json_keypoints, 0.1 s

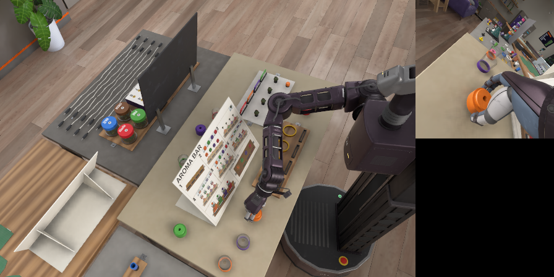R 420 213 25, 0 0 -100, 56 83 0, 51, tips 13 8 105, 20 72 105, 5 72 105, -8 34 56, -18 33 50. Base. Camera 440 635 1201, 16 -53 -83, -98 -18 -8
{"arm": {"points": [420.5, 213.9, 144.8, 400.7, 184.0, 24.9, 440.0, 242.8, 24.6], "thumb": [12.8, 8.3, 105.0], "index": [19.8, 71.7, 105.5], "middle": [5.2, 71.7, 105.1], "ring": [-8.2, 33.8, 56.0], "little": [-17.8, 33.0, 50.4]}, "base": [0.0, 0.0, 0.000]}

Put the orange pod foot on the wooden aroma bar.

{"arm": {"points": [420.6, 213.9, 144.8, 402.8, 187.0, 24.9, 438.2, 239.7, 24.6], "thumb": [12.7, 11.4, 105.0], "index": [19.9, 67.3, 105.5], "middle": [5.2, 66.5, 105.6], "ring": [-8.2, 33.9, 56.2], "little": [-17.3, 33.0, 49.9]}}
